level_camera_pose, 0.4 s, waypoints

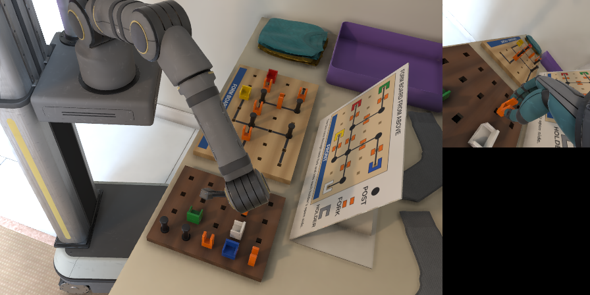R 101 733 479, 1 100 -1, 33 0 94, 20, tips 13 23 104, 17 55 106, 3 55 105. Base. Camera 1573, 4 76 65, 100 -6 0
R525683370501600499533500594020t500500500i500500500m500500500 B500500500

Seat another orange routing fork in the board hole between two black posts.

R530670386500600500533500594005t500508498i500493498m501498499
